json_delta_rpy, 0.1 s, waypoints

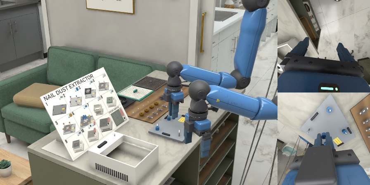R 409 -320 97, 0 0 -100, -1 -100 0, 16. L 531 31 153, 0 0 -100, 0 100 0, 94. Base. Camera 1209 930 864, -41 -82 -40, -89 45 -2

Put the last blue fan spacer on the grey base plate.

{"right": {"position": {"x": 8.1, "y": 62.6, "z": 4.5}, "rotation": {"roll": 0.5, "pitch": -0.1, "yaw": 0.7}, "grip": 0.09}, "left": {"position": {"x": -0.4, "y": -0.6, "z": -0.4}}, "base": {"forward": 0.5, "left": 0.2, "turn_left": 0.0}}
